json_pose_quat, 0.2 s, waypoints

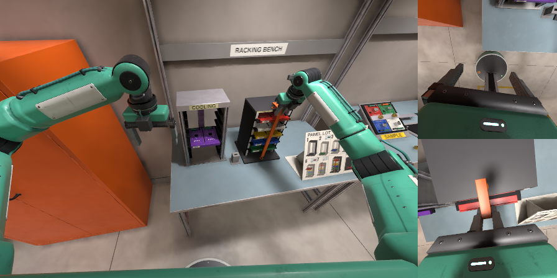R 754 -387 1135, 34 5 -94, 13 -99 0, 20. L 476 159 1211, 0 0 -100, 0 -100 0, 110. Base. Camera 140 -3 1527, 73 -2 -68, -3 -100 0
{"right": {"position": [0.754, -0.387, 1.135], "rotation": [0.012, -0.982, -0.066, -0.174], "gripper": 0.020}, "left": {"position": [0.476, 0.159, 1.211], "rotation": [0.000, -1.000, 0.000, 0.001], "gripper": 0.110}, "base": [0.000, 0.000, 0.000]}

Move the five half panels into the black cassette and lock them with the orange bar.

{"right": {"position": [0.756, -0.386, 1.132], "gripper": 0.000}, "left": {"position": [0.475, 0.159, 1.211]}}
